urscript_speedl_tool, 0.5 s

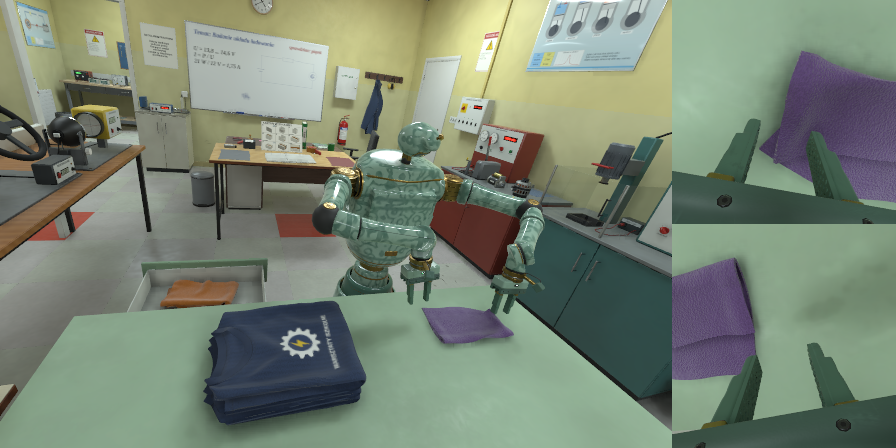R 341 582 777, 17 98 -7, -96 14 -25, 45. L 657 627 821, -5 99 -16, -96 -9 -26, 45. Base. Camera 1459, 5 41 91, 99 -13 0

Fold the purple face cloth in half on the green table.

speedl(in_tool([0.000, 0.000, 0.000, 0.00, 0.00, 0.00]), a=5) # right
rq_move(151) # right
speedl(in_tool([-0.046, 0.008, -0.063, 0.07, 0.00, 0.01]), a=5) # left
rq_move(150) # left
set_base([0.000, 0.000, 0.000])
